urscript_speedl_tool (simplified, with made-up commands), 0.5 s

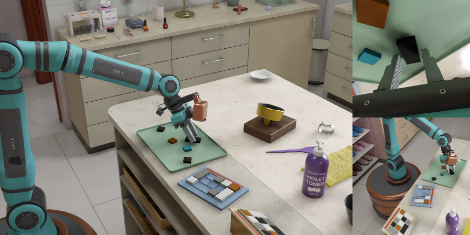R 39 824 1397, 42 90 -10, 23 0 97, 35. Camera 849, -1 47 88, 100 3 0

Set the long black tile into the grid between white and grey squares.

speedl(in_tool([-0.001, 0.000, -0.001, 0.00, 0.00, 0.00]), a=5)
rq_move(211)
